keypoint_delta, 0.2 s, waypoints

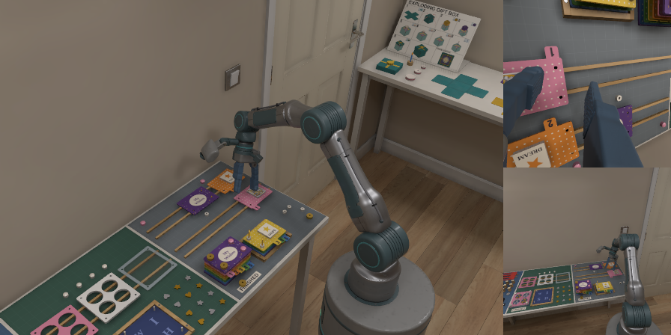R 1 1264 1516, -10 90 -42, -84 -31 -44, 58. Base. Camera 2148, 2 61 79, 100 -4 0

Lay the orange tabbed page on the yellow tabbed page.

R453508560500509601526534538 B500499500
